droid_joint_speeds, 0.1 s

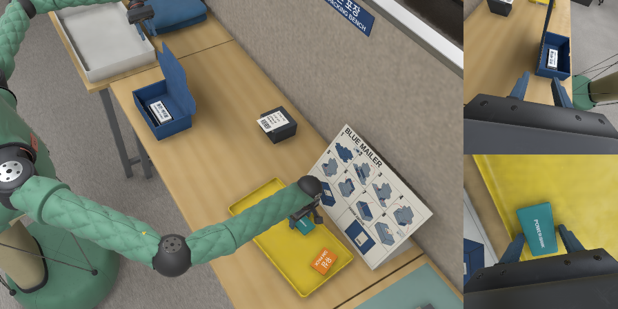R joints 89 58 -97 65 -87 83 -92, 894 -650 19, -1 0 -100, -99 -17 1, 70. L joints 80 68 -70 103 -48 71 -58, 738 325 237, 0 -79 -62, -100 -1 2, 44. Torso joints 537. Base. Camera 285 -1200 1421, 30 53 -79, 87 -49 1

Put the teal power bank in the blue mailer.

[0.00, 0.00, 0.00, 0.00, 0.00, 0.00, 0.00, 0.59, 0.00, 0.00, 0.00, 0.00, 0.00, 0.00, 0.00, 0.60, 0.000, 0.000, 0.000, 0.00]
